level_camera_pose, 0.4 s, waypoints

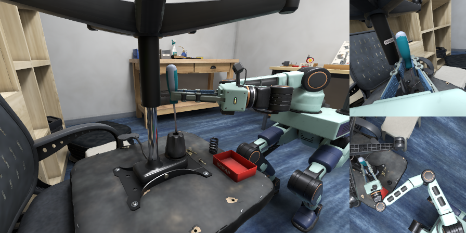R 11 102 484, -100 -1 10, 10 -1 100, 21. Base. Camera 886, 0 33 94, 100 0 0
R503525371400499510510499600021 B500500500

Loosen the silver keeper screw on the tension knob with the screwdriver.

R503528371400499509509499600000
